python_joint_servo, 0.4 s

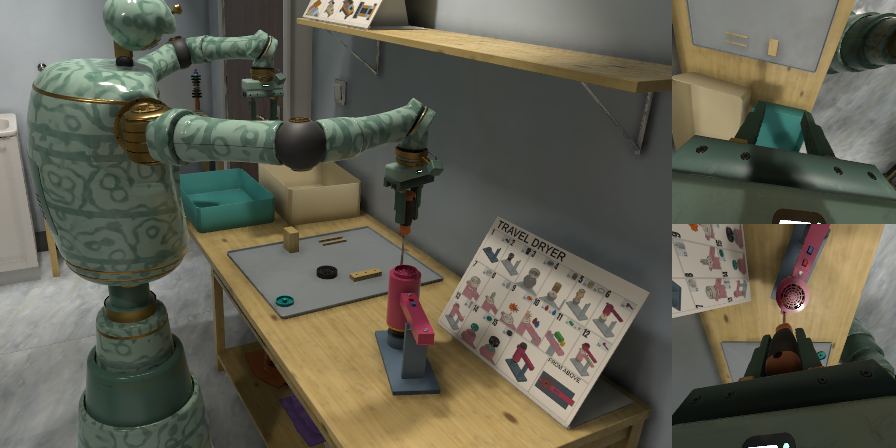R joints 100 52 -95 71 129 -111 130, 541 -403 311, 0 0 -100, -97 -26 0, 33. L joints 111 47 -93 104 144 -118 8, 445 224 391, 0 -1 -100, -100 -1 0, 50. Torso joints 413. Base. Camera -168 -1437 792, 43 82 -38, 89 -45 3
right.servo_j([1.737, 0.908, -1.651, 1.242, 2.251, -1.929, 2.267])
right.gripper.move(0.033)
left.servo_j([1.943, 0.826, -1.632, 1.823, 2.509, -2.055, 0.132])
left.gripper.move(0.050)
torso.move(0.413)
base.move(0.000, 0.000, 0.000)

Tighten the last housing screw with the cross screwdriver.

right.servo_j([1.747, 0.907, -1.653, 1.240, 2.265, -1.948, 2.269])
right.gripper.move(0.023)
left.servo_j([1.943, 0.827, -1.632, 1.824, 2.509, -2.055, 0.132])
